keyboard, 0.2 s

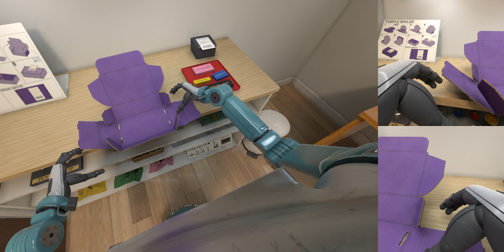R -60 497 448, -68 73 -8, -28 -15 95, 91, tips 15 -6 124, 21 99 126, 4 100 125. L -338 486 166, 31 64 70, 75 28 -59, 91, tips 15 6 124, 22 -99 125, 4 -100 125. Base. Camera 528, 0 85 53, 100 0 0

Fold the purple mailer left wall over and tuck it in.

R> a6 f14 s3 q2 x1 L> x1
